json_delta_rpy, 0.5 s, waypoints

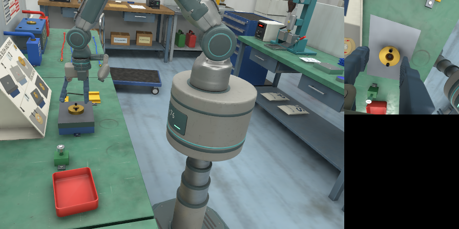R 475 -200 110, -4 1 -100, -98 20 4, 72. Camera 677 834 620, -45 -76 -47, -88 45 12

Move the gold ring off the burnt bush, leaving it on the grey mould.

{"arm": {"position": {"x": 0.1, "y": 4.5, "z": -4.0}, "rotation": {"roll": 0.2, "pitch": 0.1, "yaw": 0.3}}}
